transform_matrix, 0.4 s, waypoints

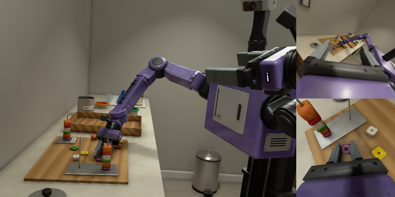R 569 -201 33, 44 62 -65, 82 -58 0, 30. L 401 359 459, 34 -94 -9, -88 -35 33, 94. Base. Camera 711 815 481, -30 -94 -19, -95 29 8
right matrix: 0.372 0.817 0.440 0.569 0.533 -0.576 0.620 -0.201 0.760 0.004 -0.650 0.033; gripper: 0.030
left matrix: 0.342 -0.878 0.335 0.401 0.031 -0.346 -0.938 0.359 0.939 0.331 -0.091 0.459; gripper: 0.094
base: 0.000 0.000 0.000

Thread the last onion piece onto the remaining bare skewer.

right matrix: 0.317 0.870 0.377 0.584 0.565 -0.493 0.662 -0.187 0.761 0.003 -0.648 0.101; gripper: 0.026
